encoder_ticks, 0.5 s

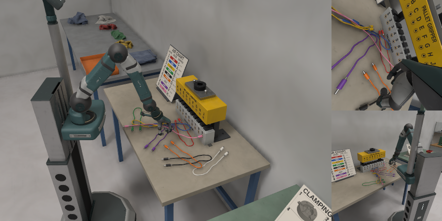R joints -10 35 127 -12 -40, 509 68 943, 7 -38 -92, 73 65 -21, 16, tips 17 25 107, 17 69 108, 6 44 74. Torso joints 749. Base. Camera 516 -1315 2060, 0 83 -56, 100 0 -1
1935,2442,3499,1908,1595,16,17,25,107,17,69,108,6,44,74,749,0,0,2048

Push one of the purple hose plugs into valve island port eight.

1998,2518,3642,1642,2114,17,17,25,106,17,68,108,6,44,74,749,0,0,2048
